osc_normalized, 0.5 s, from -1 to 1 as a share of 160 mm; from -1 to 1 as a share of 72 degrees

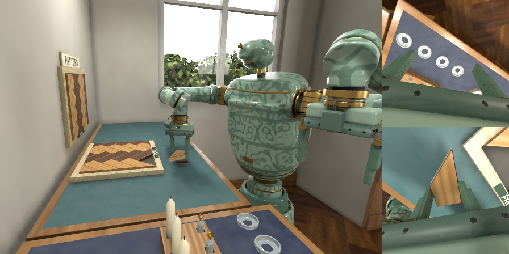R 499 -80 82, -1 1 -100, 66 -75 -1, 48. L 482 456 213, -1 0 -100, 0 100 0, 110. Base. Camera 949 612 378, -57 -79 -23, -81 58 3

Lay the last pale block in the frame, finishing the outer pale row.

[0.359, -0.376, -0.008, 0.004, -0.002, 0.631, 0.30, 0.000, 0.000, 0.000, 0.000, 0.000, 0.000, -1.00, 0.000, 0.000, 0.000]
